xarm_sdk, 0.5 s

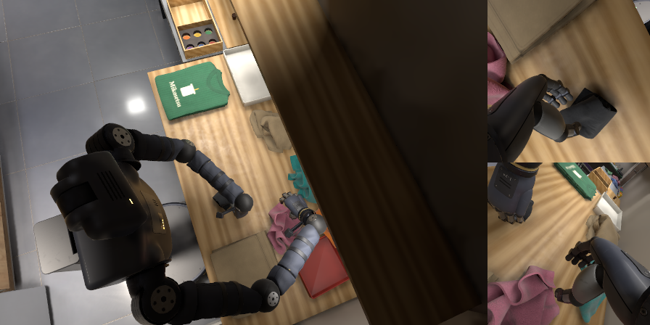R 590 -110 913, 0 0 -100, -9 100 0, 55, tips 15 12 124, 21 81 125, 4 82 125, -12 82 122, -28 84 109. L 388 14 834, -6 66 -74, -7 74 67, 42, tips 15 -18 124, 21 -76 125, 4 -76 125, -13 -76 122, -28 -78 110. Base. Camera 258 -191 2136, 18 27 -95, 92 -38 7
right.set_servo_cartesian([590.4, -110.1, 912.8, 179.8, 0.1, -174.9])
right.set_gripper_position(486)
right.move_thumb(14.6, 11.8, 124.3)
right.move_index(21.0, 81.5, 125.1)
right.move_middle(4.1, 81.9, 125.2)
right.move_ring(-12.5, 82.3, 121.7)
right.move_little(-27.5, 84.3, 109.5)
left.set_servo_cartesian([387.7, 14.1, 833.8, 138.1, -0.1, -174.7])
left.set_gripper_position(374)
left.move_thumb(14.7, -18.4, 124.1)
left.move_index(21.1, -75.5, 125.2)
left.move_middle(4.1, -75.8, 125.2)
left.move_ring(-12.7, -76.0, 121.9)
left.move_little(-27.7, -78.0, 109.6)
base.move(0.0, 0.0, 0.0)

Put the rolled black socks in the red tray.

right.set_servo_cartesian([590.4, -109.9, 912.9, 179.8, 0.1, -174.9])
right.set_gripper_position(489)
right.move_thumb(14.8, 11.4, 124.3)
right.move_index(20.9, 81.6, 125.1)
right.move_middle(4.1, 81.6, 125.2)
right.move_ring(-12.4, 82.0, 121.7)
right.move_little(-27.4, 84.3, 109.5)
left.set_servo_cartesian([386.0, 22.9, 847.9, 154.3, -0.3, -173.7])
left.set_gripper_position(383)
left.move_thumb(14.8, -18.1, 124.1)
left.move_index(21.1, -75.9, 125.2)
left.move_middle(4.2, -76.0, 125.1)
left.move_ring(-12.7, -76.4, 121.9)
left.move_little(-27.7, -78.3, 109.6)
